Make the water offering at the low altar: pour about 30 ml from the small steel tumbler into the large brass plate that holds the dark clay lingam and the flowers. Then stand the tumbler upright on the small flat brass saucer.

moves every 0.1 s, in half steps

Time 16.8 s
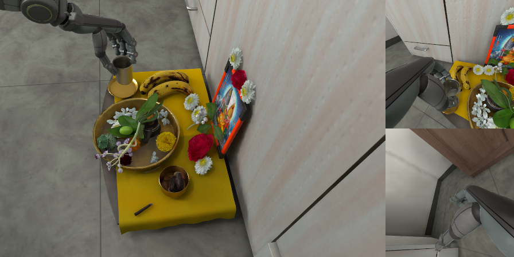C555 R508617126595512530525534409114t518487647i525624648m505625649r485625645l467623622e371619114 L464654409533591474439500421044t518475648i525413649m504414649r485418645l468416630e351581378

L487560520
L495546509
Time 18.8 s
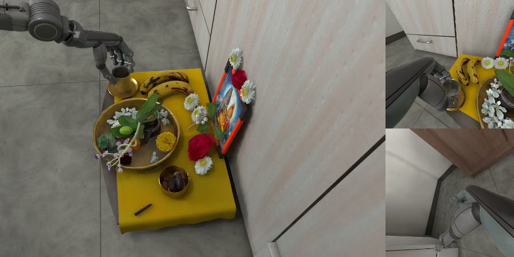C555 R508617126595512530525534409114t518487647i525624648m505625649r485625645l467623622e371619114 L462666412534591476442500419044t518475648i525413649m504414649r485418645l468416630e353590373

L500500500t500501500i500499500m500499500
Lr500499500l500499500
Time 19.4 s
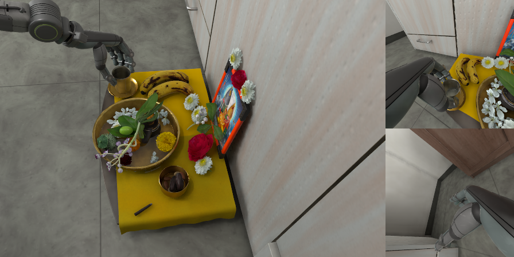C555 R508617126595512530525534409114t518487647i525624648m505625649r485625645l467623622e371619114 L462667412534591476442500418050t518479648i525410649m504411649r485416645l468413630e354591372

Lt500505500i500495500m500495500r500490500l500490500
Lt500502500i500498500
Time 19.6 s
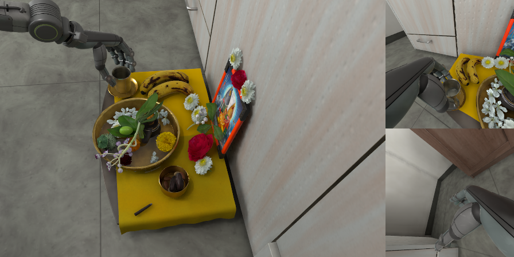C555 R508617126595512530525534409114t518487647i525624648m505625649r485625645l467623622e371619114 L462667412534591476442500418057t518482648i525407649m504407649r485412645l468409630e354591372

hold
hold
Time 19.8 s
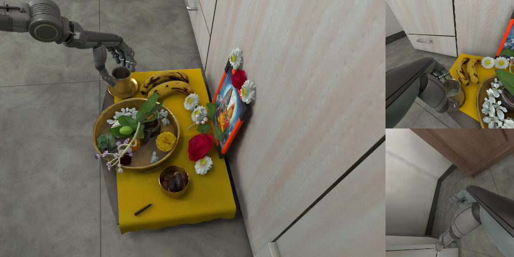C555 R508617126595512530525534409114t518487647i525624648m505625649r485625645l467623622e371619114 L462667412534591476442500418059t518483648i525406649m504406649r485407645l468404630e354591372

L498480502t500501500i500498500m500498500r500497500l500498500
L497462504t500501500i500499500m500499500r500498500l500499500
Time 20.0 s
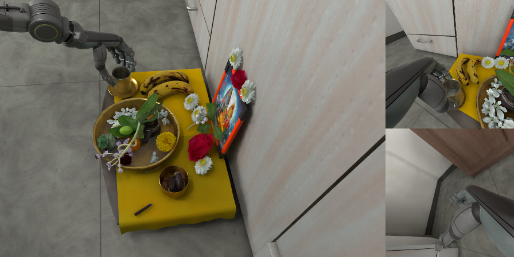C555 R508617126595512530525534409114t518487647i525624648m505625649r485625645l467623622e371619114 L462667412534591476442500418059t518483648i525406649m504406649r485406645l468404630e354590373

L495438503t500504500i500496500m500496500r500495500l500496500
L492420499t500501500i500499500m501499500r500499500l500499500
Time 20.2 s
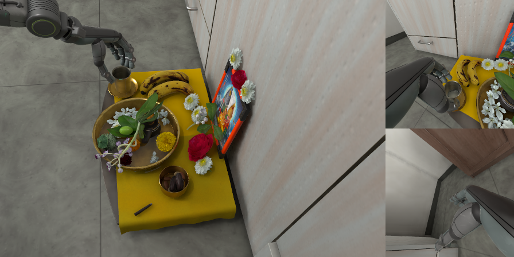C555 R508617126595512530525534409114t518487647i525624648m505625649r485625645l467623622e371619114 L461663413534591476442500418061t518484648i525405649m504405649r485404645l468402630e352587375

L488404486t500504500i500496500m501496500r500496500l500496500
L480394469t500501500i500499500m500499500r500499500l500499500
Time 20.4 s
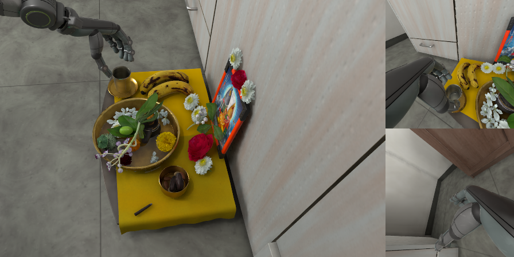C555 R508617126595512530525534409114t518487647i525624648m505625649r485625645l467623622e371619114 L460655412534591476442500418064t518485648i525403649m505403649r485402645l468400630e350581378

L479400448500500500500t500505500i500496500m500495500r500496500l500496500
L477412436t500501500i500499500m500499500r500499500l500499500
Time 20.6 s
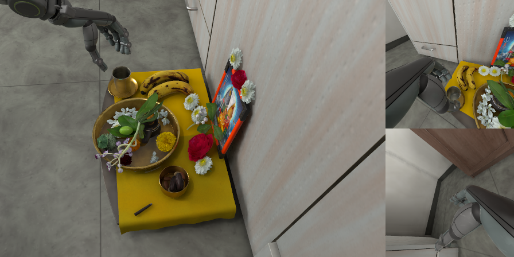C555 R508617126595512530525534409114t518487647i525624648m505625649r485625645l467623622e371619114 L459647409534591477442501418067t518487648i525402649m505402649r485401645l468398630e346572381

L477432432t500504500i500496500m500496500r500496500l500498500
L479448438l500498500
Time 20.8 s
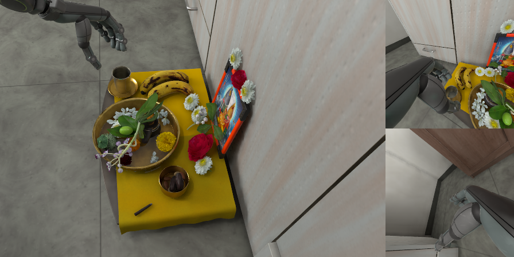C555 R508617126595512530525534409114t518487647i525624648m505625649r485625645l467623622e371619114 L457641404534591477443501418071t518488648i525400649m505400649r485399645l468397630e343564383

L485462449
L489474462
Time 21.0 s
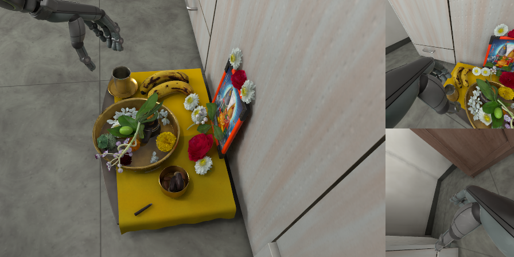C555 R508617126595512530525534409114t518487647i525624648m505625649r485625645l467623622e371619114 L455637399534591477443501418075t518490648i525398649m505398649r485397645l468395630e341560384

hold
L495492489
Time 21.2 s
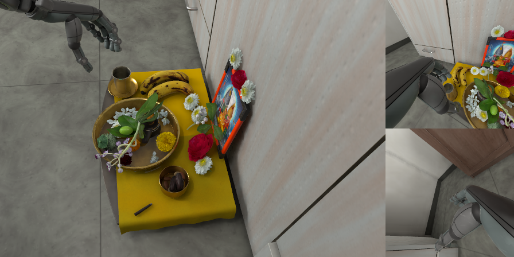C555 R508617126595512530525534409114t518487647i525624648m505625649r485625645l467623622e371619114 L455636397534591477443501418075t518490648i525398649m505398649r485397645l468395630e341558385

hold
hold
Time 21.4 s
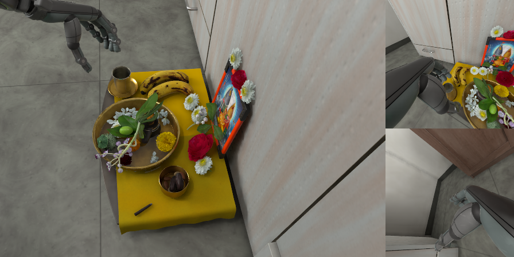C555 R508617126595512530525534409114t518487647i525624648m505625649r485625645l467623622e371619114 L454636396534591477442500418075t518490648i525398649m505398649r485397645l468395630e340557385

hold
hold
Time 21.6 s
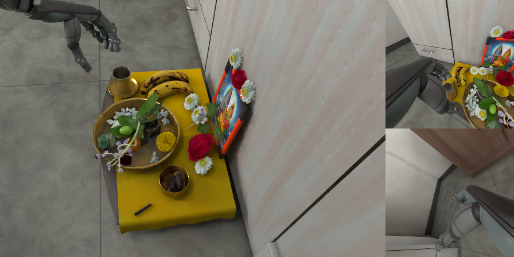C555 R508617126595512530525534409114t518487647i525624648m505625649r485625645l467623622e371619114 L454636396534591476442500418075t518490648i525398649m505398649r485397645l468395630e340557385

hold
hold
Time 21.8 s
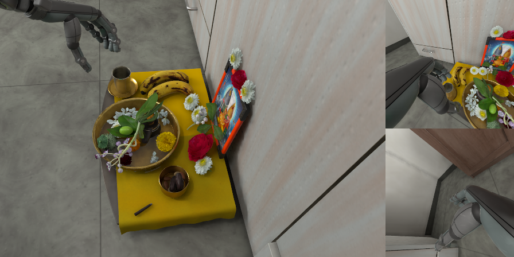C555 R508617126595512530525534409114t518487647i525624648m505625649r485625645l467623622e371619114 L454636396534591476442500418075t518490648i525398649m505398649r485397645l468395630e340557385

hold
hold
